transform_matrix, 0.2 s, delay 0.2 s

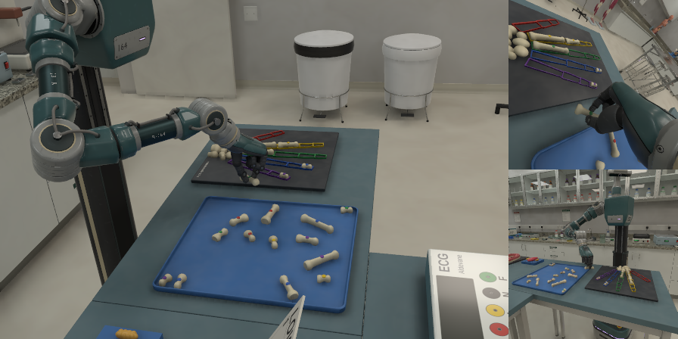R 437 -6 60, -1 0 -100, 49 87 0, 0, tips 15 37 124, 16 59 125, 6 45 63, -10 42 56, -22 42 51. Base. Camera 1037 -984 687, -45 76 -47, 87 48 -6
matrix: -0.874 0.486 -0.011 0.437 0.486 0.874 0.003 -0.006 0.011 -0.003 -1.000 0.060; gripper: 0.000; thumb: 0.015 0.037 0.124; index: 0.016 0.059 0.125; middle: 0.006 0.045 0.063; ring: -0.010 0.042 0.056; little: -0.022 0.042 0.051
base: 0.000 0.000 0.000

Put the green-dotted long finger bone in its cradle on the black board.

matrix: -0.993 0.118 -0.015 0.434 0.117 0.993 0.006 0.116 0.016 0.004 -1.000 0.061; thumb: 0.016 0.045 0.121; index: 0.017 0.052 0.122; ring: -0.011 0.042 0.056; little: -0.021 0.042 0.051
